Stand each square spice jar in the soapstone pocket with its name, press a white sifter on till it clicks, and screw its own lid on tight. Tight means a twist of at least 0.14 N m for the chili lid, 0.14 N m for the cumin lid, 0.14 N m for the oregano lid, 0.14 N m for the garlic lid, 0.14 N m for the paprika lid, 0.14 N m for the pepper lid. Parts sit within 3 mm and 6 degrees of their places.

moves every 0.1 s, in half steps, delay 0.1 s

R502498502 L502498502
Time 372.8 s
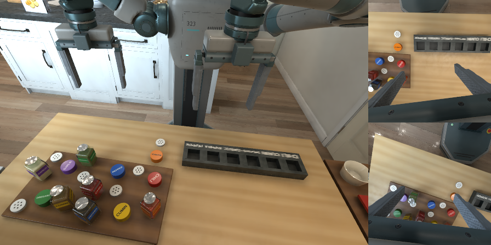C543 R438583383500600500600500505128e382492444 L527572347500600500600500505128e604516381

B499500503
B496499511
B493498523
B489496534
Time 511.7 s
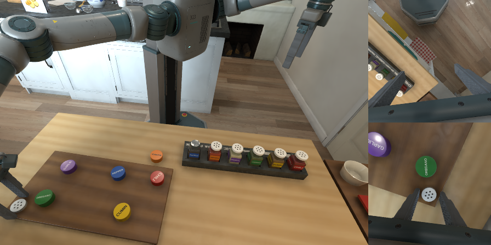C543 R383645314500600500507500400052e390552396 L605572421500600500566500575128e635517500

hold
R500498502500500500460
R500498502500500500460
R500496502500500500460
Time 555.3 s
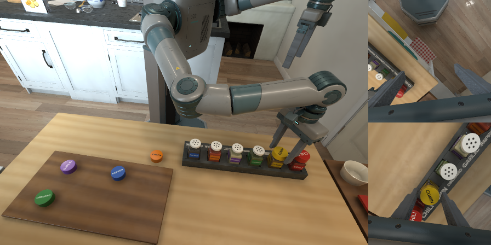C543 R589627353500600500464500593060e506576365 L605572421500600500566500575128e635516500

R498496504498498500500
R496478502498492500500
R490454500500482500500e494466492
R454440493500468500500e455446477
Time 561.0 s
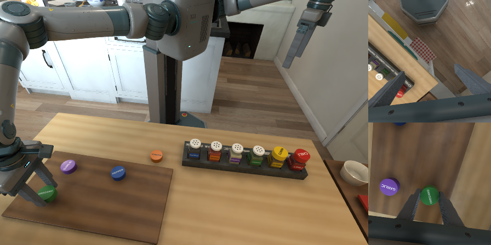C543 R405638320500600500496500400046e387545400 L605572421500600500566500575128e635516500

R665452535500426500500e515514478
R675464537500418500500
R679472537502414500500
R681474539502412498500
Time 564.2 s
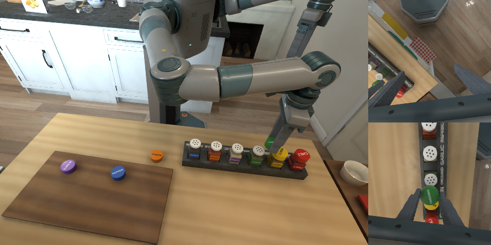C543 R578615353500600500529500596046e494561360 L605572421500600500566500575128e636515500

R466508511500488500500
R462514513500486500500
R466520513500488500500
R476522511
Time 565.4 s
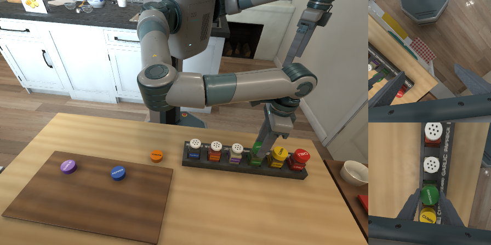C543 R571624355500600500520500598046e486565359 L605572421500600500566500575128e636515500

R500514504
R498506502500504500500
R500502502500528500500
R500502502500560500500
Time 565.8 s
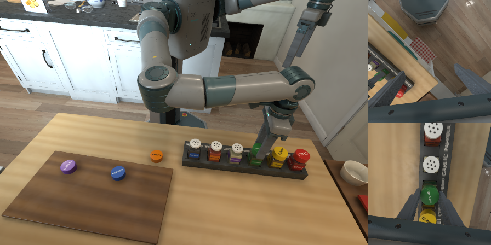C543 R571626355500600500521500598046e486566359 L605572421500600500566500575128e636515500

R500502502500598500500
R500502502500624500500
R500502502500642500500
R500502502500648500500
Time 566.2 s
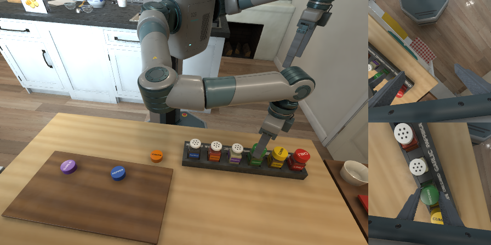C543 R571626355500600500567500574046e486567359 L605572421500600500566500575128e636515499

R500502502500652500500
R500502504500652500500
R500502504500652500500
R500502504500652500500
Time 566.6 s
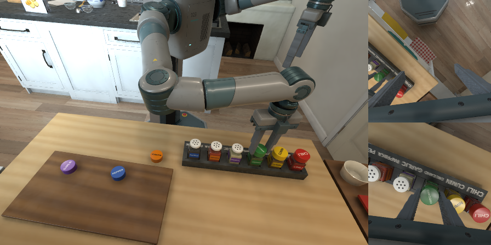C543 R571626355500600500600500501046e486569359 L605572421500600500566500575128e636515499

R500502502500652500500
R500502502500652500500
R500502502500654500500
R500500502500654500500
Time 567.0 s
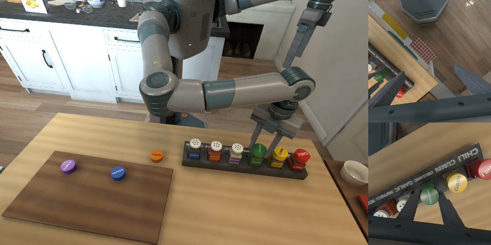C543 R571626355500600500568500427046e487571360 L605572421500600500566500575128e636515500

R500500502500654500500
R500500502500652500500
R500500502500652500500
R500500504498652500500
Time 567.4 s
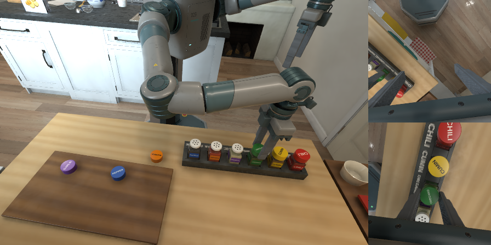C543 R571626355500600501491501400046e487573360 L605572421500600500566500575128e636515500

R500500504498652500500
R500500502498652500500
R500500502500654500500
R500500502500654500500
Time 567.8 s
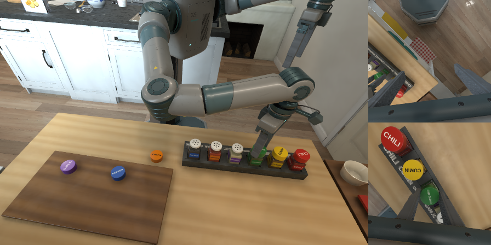C543 R571626355500600500420500440046e487576361 L605572421500600500566500575128e636515500

R500500502500652500500
R500500502500652500500
R500500502500652500500
R500500502500654500500
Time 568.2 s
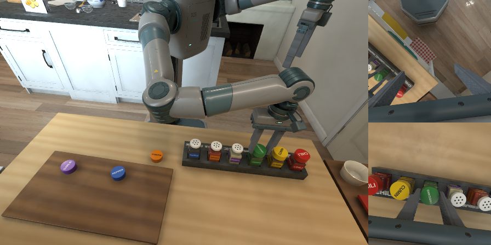C543 R571626355500600500402500519046e488578361 L605572421500600500566500575128e636515500

R500500502500654500500
R500500502500640500500e504496500
R500500502500618500500e498472492
R500500502500580500500
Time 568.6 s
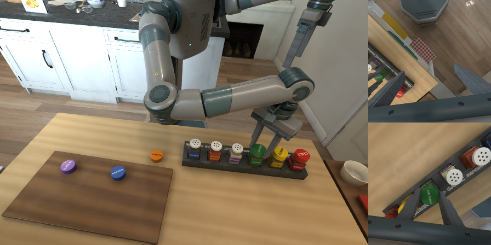C543 R571626355500600500447500585046e489581362 L605572421500600500566500575128e636515500

R500500502500544500500
hold
hold
hold
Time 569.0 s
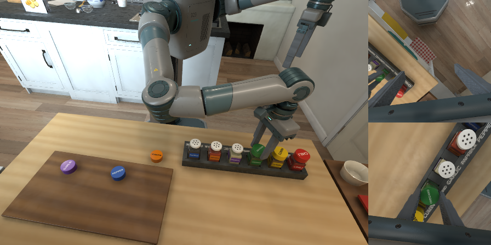C543 R571626355500600500471500596046e488577361 L605572421500600500566500575128e636515499

hold
R498498502500500500511
hold
hold
hold
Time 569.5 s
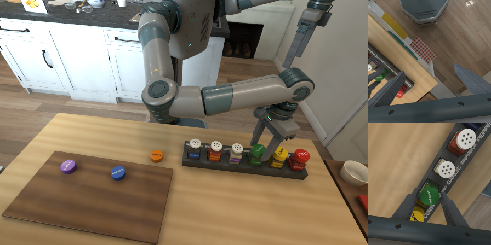C543 R571627355500600500471500596057e488577361 L605572421500600500566500575128e636515499

R500496504500496500500
R500496504500474500500e502488498
R500496502498446500500
R500496502498410500500
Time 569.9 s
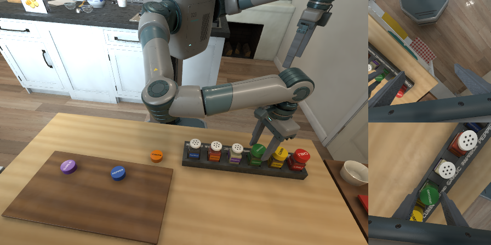C543 R571626355500600501465499594057e488577361 L605572421500600500566500575128e636515500

R500496502500380500500
R500496504500362500500
R500496502500354500500
R500496502500352500500
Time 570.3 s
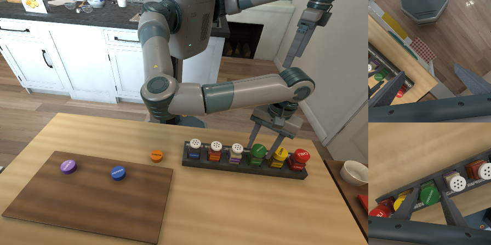C543 R571626355500600500416500554057e487574360 L605572421500600500566500575128e636515500

R500498502500350500500
R500498502500350500500
R500498504500348498500
R500496504500348498500
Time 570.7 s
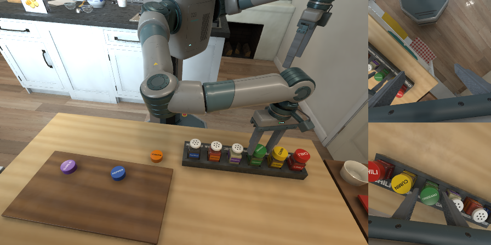C543 R571626355499600500403500474057e487572360 L605572421500600500566500575128e636515500

R498498504500350500500
R498496502500350500500
R500498502500350500500
R500498502500350500500
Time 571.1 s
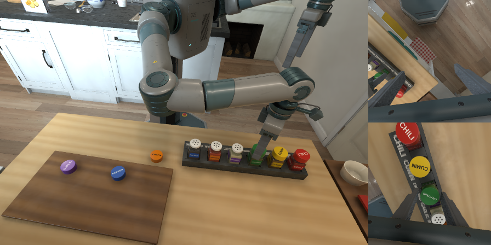C543 R571626355500600500454500411057e487570360 L605572421500600500566500575128e636515500

R500496502500350500500
R500496502500350500500
R498498502500350500500
R500498502500366500500
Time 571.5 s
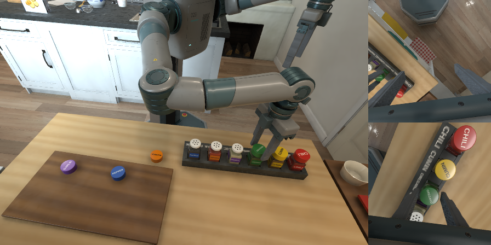C543 R571626355500600500535500406057e486569359 L605572421500600500566500575128e636515500

R500498502500386500500
R500496504500424500500
R500496504500458500500
hold
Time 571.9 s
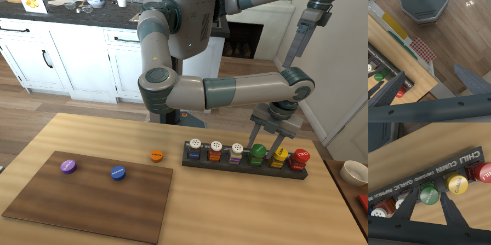C543 R571626355500600500581500441057e486568359 L605572421500600500566500575128e636515500

R500498502
hold
hold
R500498502500500500460
R500498504500500500460
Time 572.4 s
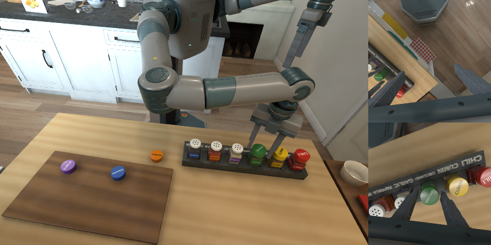C543 R571626355500600500584500445057e486567359 L605572421500600500566500575128e636515500

R500496504500500500460
R500498502500500500490
R500498502500504500490
R500498502500526500490
R500498502500554500500
